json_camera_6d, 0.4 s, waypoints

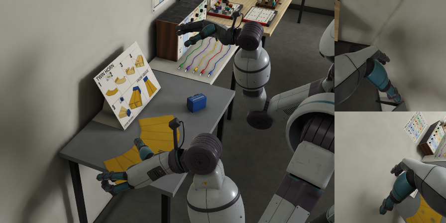R 65 -289 1586, -96 29 -3, -18 -53 83, 119, tips 22 -14 152, 30 130 154, 6 130 154. L -126 135 1142, -59 -15 79, 64 -69 35, 119, tips 21 14 152, 30 -130 154, 6 -130 154. Base. Camera 1306, 1 -80 -60
{"right": {"position": [0.065, -0.289, 1.586], "rotation": [-0.226, -0.797, -0.560, -0.185, -0.530, 0.828], "gripper": 0.119, "thumb": [0.022, -0.014, 0.152], "index": [0.030, 0.130, 0.154], "middle": [0.006, 0.130, 0.154]}, "left": {"position": [-0.126, 0.135, 1.142], "rotation": [-0.493, -0.711, -0.501, 0.636, -0.688, 0.350], "gripper": 0.119, "thumb": [0.021, 0.014, 0.152], "index": [0.030, -0.130, 0.154], "middle": [0.006, -0.130, 0.154]}, "base": [0.000, 0.000, 0.000]}

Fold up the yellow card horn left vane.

{"right": {"position": [0.065, -0.289, 1.586], "rotation": [-0.226, -0.796, -0.561, -0.185, -0.530, 0.827], "gripper": 0.059, "thumb": [0.091, 0.108, 0.104], "index": [0.037, 0.174, 0.124], "middle": [0.006, 0.185, 0.131]}, "left": {"position": [-0.127, 0.135, 1.141], "rotation": [-0.492, -0.711, -0.502, 0.636, -0.688, 0.350], "gripper": 0.119, "thumb": [0.021, 0.013, 0.152], "index": [0.030, -0.130, 0.154], "middle": [0.006, -0.130, 0.154]}, "base": [0.000, 0.000, 0.000]}
